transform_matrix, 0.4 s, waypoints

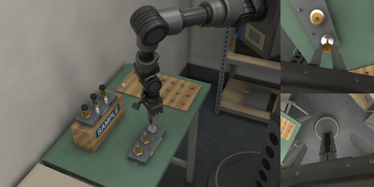R 305 -81 478, 0 0 -100, 0 -100 0, 110. L 102 602 83, 0 0 -100, 99 11 0, 25. Base. Camera -889 1000 1125, 72 -26 -64, -37 -93 -5
right matrix: 1.000 0.000 0.000 0.305 0.000 -1.000 0.000 -0.081 0.000 0.000 -1.000 0.478; gripper: 0.110
left matrix: -0.106 0.994 0.004 0.102 0.994 0.106 -0.004 0.602 -0.004 0.003 -1.000 0.083; gripper: 0.025
base: 0.000 0.000 0.000

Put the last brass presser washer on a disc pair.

left matrix: -0.106 0.994 0.005 0.102 0.994 0.106 -0.007 0.603 -0.007 0.004 -1.000 0.050; gripper: 0.021
base: 0.000 0.000 -0.001
